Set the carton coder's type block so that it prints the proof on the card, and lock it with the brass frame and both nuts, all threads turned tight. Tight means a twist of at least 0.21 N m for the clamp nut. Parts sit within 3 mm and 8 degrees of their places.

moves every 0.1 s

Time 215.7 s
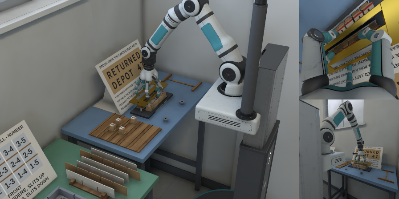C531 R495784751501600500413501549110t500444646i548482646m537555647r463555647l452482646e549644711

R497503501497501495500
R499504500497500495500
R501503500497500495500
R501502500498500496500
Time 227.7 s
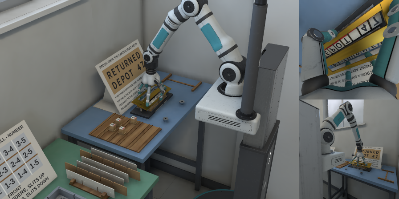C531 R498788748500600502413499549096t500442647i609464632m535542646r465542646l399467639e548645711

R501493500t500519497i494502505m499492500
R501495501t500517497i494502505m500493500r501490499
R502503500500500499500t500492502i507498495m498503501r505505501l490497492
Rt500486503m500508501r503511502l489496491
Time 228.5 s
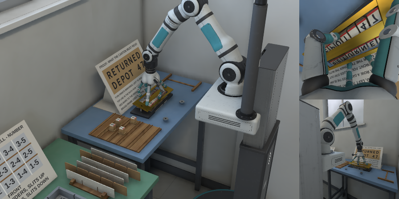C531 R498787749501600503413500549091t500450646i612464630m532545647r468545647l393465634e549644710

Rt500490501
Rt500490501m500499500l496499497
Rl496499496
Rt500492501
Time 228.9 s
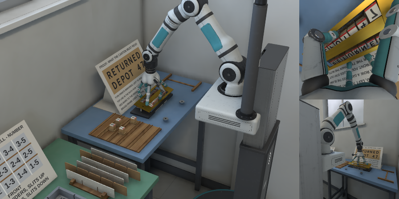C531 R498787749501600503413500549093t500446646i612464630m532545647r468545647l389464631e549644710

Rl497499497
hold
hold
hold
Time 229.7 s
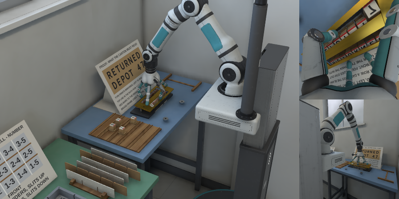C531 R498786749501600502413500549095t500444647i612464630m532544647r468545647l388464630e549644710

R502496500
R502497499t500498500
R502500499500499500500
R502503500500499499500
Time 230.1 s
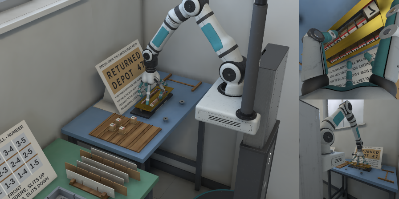C531 R498786749502600502412500548094t500444646i612464630m532544647r468545647l388464630e549644710

R501505500t500498500
R501506500500500498500t500498500
R501506500
R501506500500499499500t500498501
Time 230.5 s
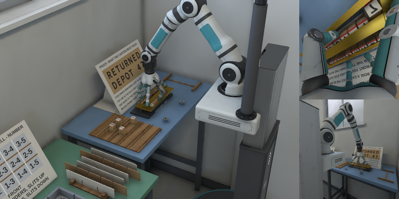C531 R498788749504600502412503548094t500445646i612464630m532544647r468545647l388464630e547645711

R502506499500499499500
R502506499500500499500
R502505499i499500501
R502505500
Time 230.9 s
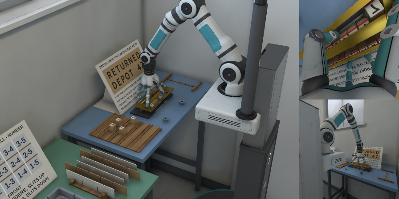C531 R498790749505600501412504548094t500446647i614463628m532544647r468545647l388464630e546647712

R502506500t500497500i499500501
R502506499i499500501
R501499500501500500500
R501497499i497501503l499500499
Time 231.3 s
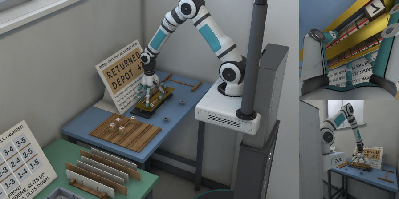C531 R497790749505600499412505548094t500445647i615462627m532544647r468545647l388463630e546648713

hold
Rt500499500i497501502
R502500500i498501501l498499498
Ri497501502
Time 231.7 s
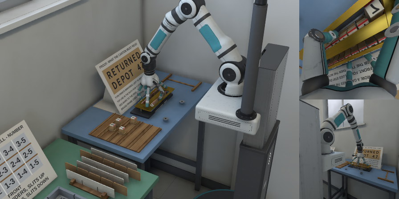C531 R497790749505600500412504547094t500445647i614463627m532544647r468545647l389464631e546647712

R502500500502500500500i499501501
R502498500l499500499
R501497500
R501496500t500499499i499500501
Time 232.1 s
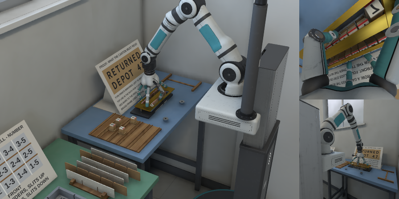C531 R498790749505600501412504548094t500445647i614463627m532544647r468545647l388464630e546647712

R501495500
R502498500501500500500i498500503
R502503500502500500500i499500501
R502505500t500500501
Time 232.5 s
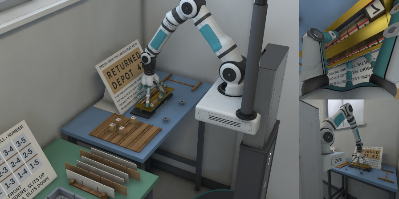C531 R498789749505600503412503548094t500445646i614463627m532544647r468545647l389464631e546646711

R502505499l498499498
R502505499501500499500
R502505500i498501502
R502499499501500500500i495502505l500500499
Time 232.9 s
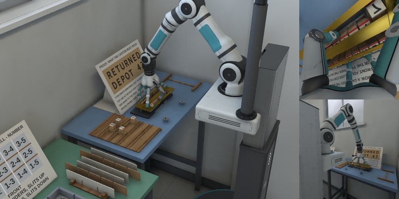C531 R498790749505600502412504547093t500446647i616462626m532544647r468545647l387463629e546647712

hold
Ri495502506
Rt500498500i497501504
Ri496501504l498499498
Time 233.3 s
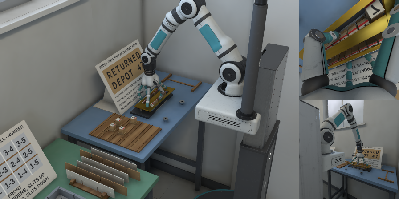C531 R498790749505600502412504547093t500446647i615463627m532544647r468545647l391465633e546647711

Rl498499498
Rt500497500i497500502
R502499500503500499500i497501503l496499496
R502497500i496501503
R502494500i498500502l497499498
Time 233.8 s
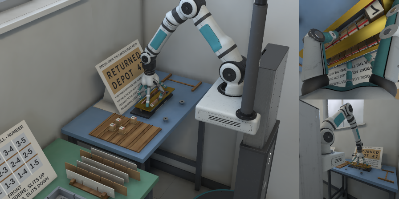C531 R498789749506600503412504548094t500445647i613464629m532544647r468545647l391465633e546646711

R502491500
R501489500l496499496
R502488499t500502500m499498500r501498500
R506488498500501501500t500505500i502500498m497496500r503496500
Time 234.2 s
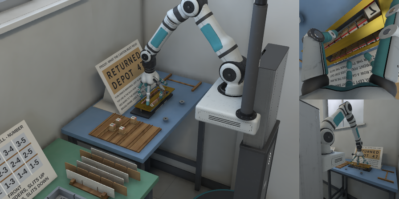C531 R498785748506600504412503548094t500444647i611463631m532544647r468544647l388464630e548644709

R511490496499501503500m497496500r503496500
R516494493499501503500t500505500m497496500r503496500
R518498491499502503500t500505500m498496500r502496500
R516499492499502503500t500506499i502499498m497496499r503496499l501500501
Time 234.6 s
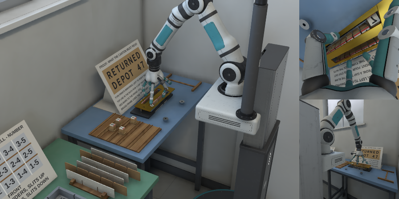C531 R504782745502600503413500549082t500450647i610464632m529540647r471540647l387463629e554640707

R513499494t500501500i503499497m500499500r500499500l500499500
Rt500501500i504499496m499500500r500499500l500499500
Ri503499497l499500500
R501499500i503499497
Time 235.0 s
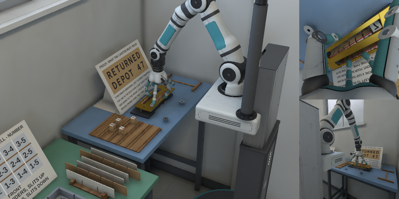C531 R507782744500600502414499550078t500453647i611464631m527538646r472538647l387463629e556638706

hold
R501500500500500501500
R500503500500501503500
R499507500500501504500m501500500
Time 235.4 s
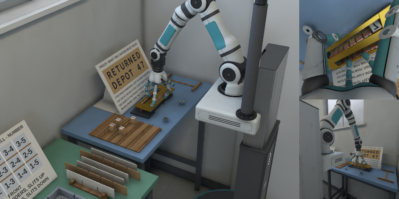C531 R507783744499600502414498550078t500453647i611464631m527538646r472538647l388464630e556638706

R500509500
R501511500500500501500
R501510500
R501507500
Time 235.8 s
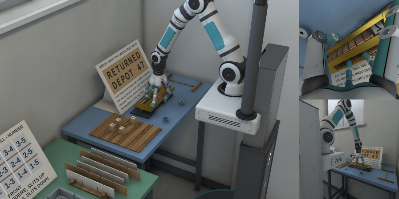C531 R506788744496600502414496551078t500453647i611464631m528538646r472538647l388464630e554640708

R501505500
R501504500
hold
Rl501500501
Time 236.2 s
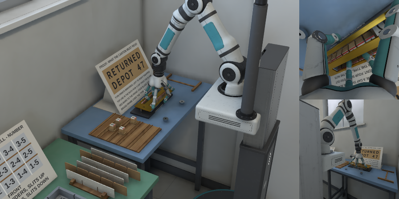C531 R506789744496600502414496551078t500453647i612464630m528538646r472538647l388464630e553641709

Rr501500500l500500499
Rt500504500i501500499m498497500r503497500
Rt500505500m495494500r503496500
Rt500505500m494492500r503496500
Rt500505500m497497500r503496500
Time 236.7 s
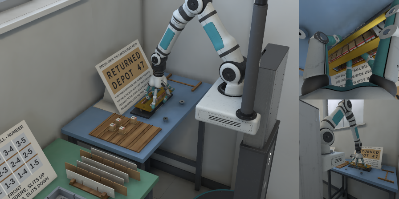C531 R506789744497600502414496551068t500458647i612464630m524534646r475534647l389464631e553641709

Rt500505500m500501500r503496500
Rt500502500m499498500r501499500
Rt500507498i499500501m495493498r503495498l499500500
R501500500t500513495i496501503m492488496r506491496l503501503
Rt500516494i493502506m492487495r507489495l506502505
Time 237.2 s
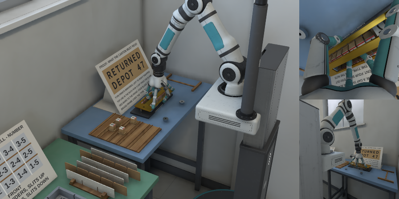C531 R506790744497600502414496551063t500460647i612464630m522532646r477532646l388464631e553641709

Rt500516494m493487495r507489496
Rt500516494i494502505m495488496l507502506
Ri494502505m497489497r503491498
Rt500516494
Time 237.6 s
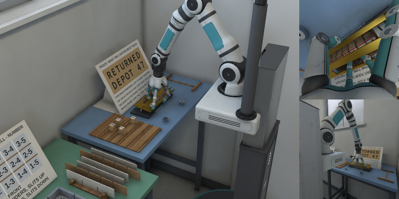C531 R506790744497600502414496551057t500461646i610464632m519529645r481529645l390464632e552641709

Ri494502505m498490497l508502506
hold
Rt500515495m499489497r501491498l508502506
Rl506502505
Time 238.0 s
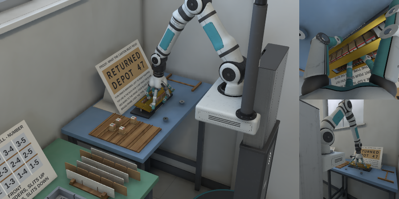C531 R506790744497600502414496551057t500461646i610464632m519529646r480529646l391464633e552641709

R501496500
R501495500t500513495m501490498r499492498
Rt500512495m502491498r498493498l506502505
Rt500511496m503492498r497494499l507502505
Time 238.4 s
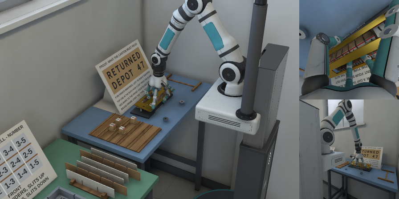C531 R506789744497600502414496551057t500461647i609464632m520529646r480529646l392465633e553641709

Rt500510496l507503506
Rl507503506
Rt500511496i494502505
Rt500514495i494502505m501491498r499493498l506502504
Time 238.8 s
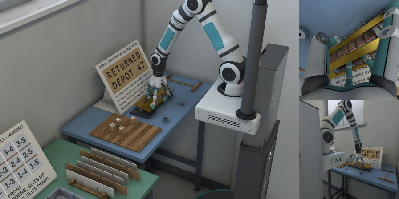C531 R506789744497600502414496551058t500460647i606465635m521528646r479529646l396466637e553641709

Rt500516494i494502505m499490497r500492497
Ri494502505r501491497
Rt500511496i498501502m499493498r500494498l503501502
Rt500503499i501500499m500498500r500498500l501500501
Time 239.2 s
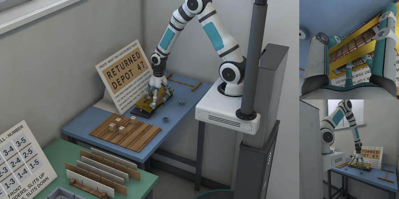C531 R506789744497600502414496551058t500460646i603466638m521528646r479529646l398467638e553641709

Rt500499500m500501500r500501500
Rm501501500r499501500l499500500
Rt500499500
Rm501500500r499500500l500501500
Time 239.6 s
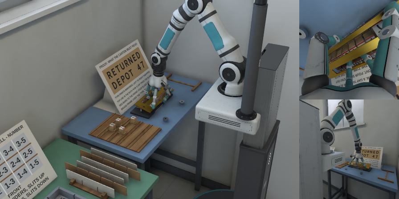C531 R506789744497600502414496551063t500458647i604466636m522531646r478531646l398467638e553641709

Rt500497500m502502500r498502500l501501501
Rt500493500i503499497m506507500r494507500l496499497
Ri506498495m507508500r493508500l488496489
Rt500497500i507498494m506508500r493507500l491497492
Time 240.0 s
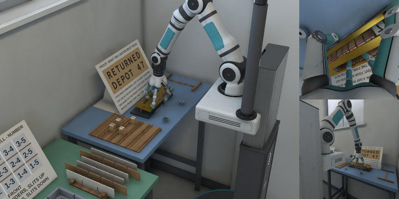C531 R506789744497600503414496551079t500451647i609465633m528537647r472538646l392465634e553641709

Rt500501500m502503500r498502500l493498493
Ri504499496m499500500l494498494
Ri502499498r502499500l494498494
Rl494498493
Rl493498493
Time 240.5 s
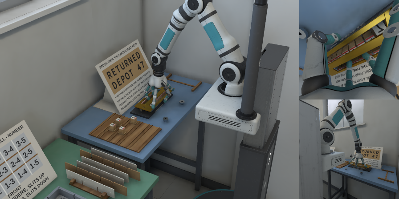C531 R506789744496600502414496551079t500453647i613463629m528538647r472539646l389464631e553641709

Rl496498496
Rl497499497
Rl500499500
Rl501500501
hold
Rl501501501
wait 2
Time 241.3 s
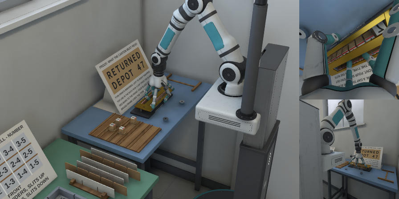C531 R506789744496600502414496551079t500453647i613463629m528538647r472539646l387463629e553641709

R501501500
hold
hold
hold
R502497499
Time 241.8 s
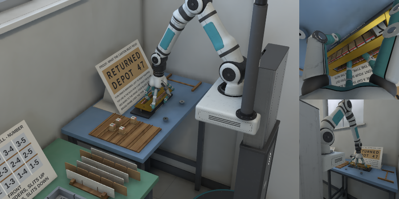C531 R506789744496600502414496551078t500453647i613463629m528538647r472539646l387464629e553641709

R502495499
R502492499
R502490500
R502489500
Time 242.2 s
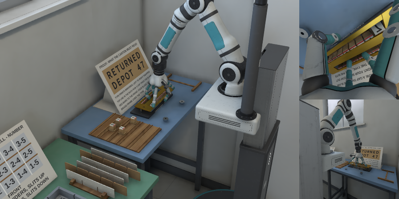C531 R507787744496600502414496551078t500453647i613463629m527538647r472539646l387464629e555639708

R501489500t500499500m501501500r499501500
R499492501501500501500t500495500m503504500r497504500
R498495502501500502500t500492500m505507500r495506500
R498496503501500503500t500489500m507509500r494508500
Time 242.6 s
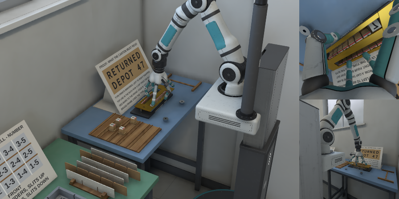C531 R506783744495600503414494551083t500450647i613463629m529540647r471540646l387464629e557638706

R498496503502500503500t500489500m507510500r493509500
R498496503502500503500t500489500m507510500r493510500
R497497503501500503500t500489500m507509500r493510500
R497497503501500503500t500489500m506509500r493509500
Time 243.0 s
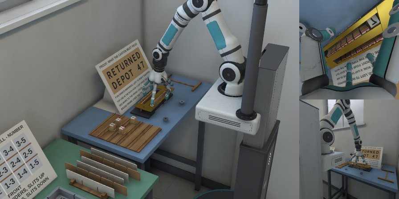C531 R505782745491599505414490551111t500436647i613463629m537551647r463551647l387464629e558637706

R498497503502500503500
R498496502502500502500
R498496502501500502500
R498496503501500503500
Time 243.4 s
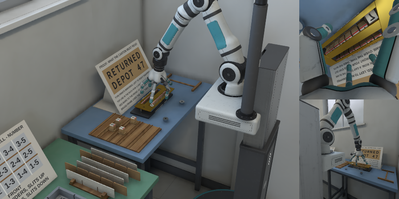C531 R503781746487599508415485550128t500427647i613463629m542558647r458558647l387464629e559636705

R499497503
hold
R500500500
R500504500
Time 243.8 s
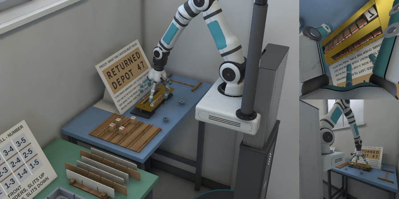C531 R502780747485599508415483550129t500427647i613463629m542558647r457558647l387464629e559636705

R501508500
R501509500
R501508500
R501505500
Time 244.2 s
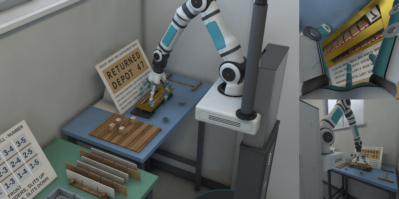C531 R502784747486599508415483550129t500427647i613463629m542558647r457558647l387464629e556638707

R501502500
R500500501
R498500502
R496500503
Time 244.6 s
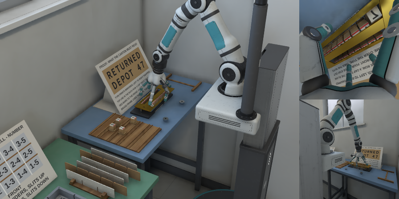C531 R501785748485599508415483550129t500427647i613463629m542558647r457558647l387464629e556639707

R496499503
R496499503
R497499503
R496499503t500503500
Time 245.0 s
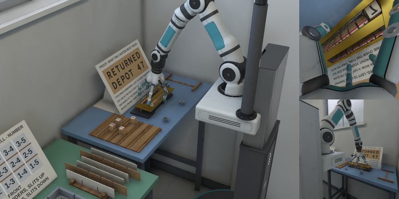C531 R500785749486599508415484550130t500425647i613463629m542558647r457558647l387464629e555640708

R496498503
R499493501t500505500
R503490498500500499500
R506494495498500496500t500504500
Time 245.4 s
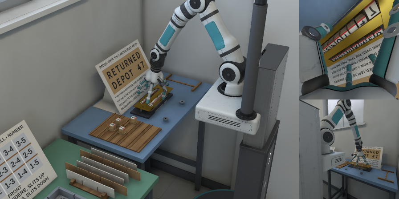C531 R499783749486599508415484550128t500428646i613463629m542558647r457558647l387464629e555639707

R508501493496500493500t500501500
R506503495t500499500
R503501498499500498500
hold
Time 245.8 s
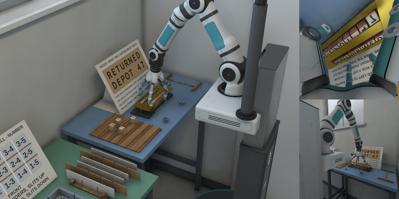C531 R501784747493600505414491551128t500429646i613463629m542559647r457558647l387464629e554639707

Rt500499500
R501499501500499501500
R500499501502499505500
R499499501503499508500
